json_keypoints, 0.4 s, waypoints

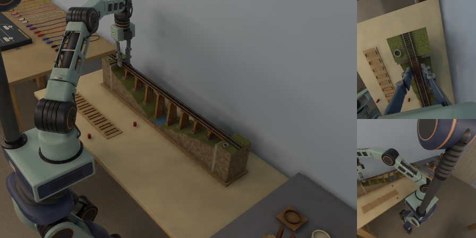R 549 381 172, 0 0 -100, 100 0 0, 30. Base. Camera -370 -1013 1112, 54 58 -61, 76 -65 6
{"arm": {"points": [549.3, 381.3, 292.5, 524.2, 381.1, 172.5, 574.5, 381.0, 172.5]}, "base": [0.0, 0.0, 0.000]}

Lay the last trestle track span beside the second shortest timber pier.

{"arm": {"points": [549.3, 381.3, 291.4, 513.1, 381.1, 171.3, 585.6, 381.0, 171.4]}, "base": [-0.1, 0.1, 0.000]}
